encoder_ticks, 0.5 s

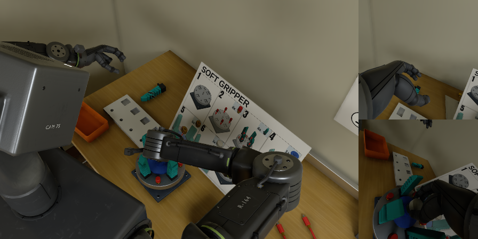R joints 75 14 -108 108 33 -65 82, 418 81 128, -3 0 -100, 87 50 -3, 21, tips 13 21 104, 21 54 105, 5 56 104, -8 36 47, -19 35 43. L joints 87 78 -114 98 148 -2 4, 563 341 240, 34 -75 -57, -91 -41 0, 47, tips 13 -10 104, 20 -69 106, 5 -69 105, -8 -34 55, -18 -33 50. Torso joints 919. Base. Camera -18 -283 998, 52 35 -78, 56 -83 0
2904,2212,823,3280,2419,1312,2984,21,13,21,104,21,54,105,5,56,104,-8,36,47,-19,35,43,3037,2936,756,3163,3731,2025,2091,47,13,-10,104,20,-69,106,5,-69,105,-8,-34,55,-18,-33,50,919,0,0,2048

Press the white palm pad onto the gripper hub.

2905,2215,824,3285,2423,1308,2982,25,13,19,104,21,56,105,5,57,104,-8,36,47,-18,35,43,3048,2936,745,3166,3729,2026,2094,46,13,-10,104,20,-69,106,5,-69,105,-8,-34,56,-18,-33,50,918,0,0,2048
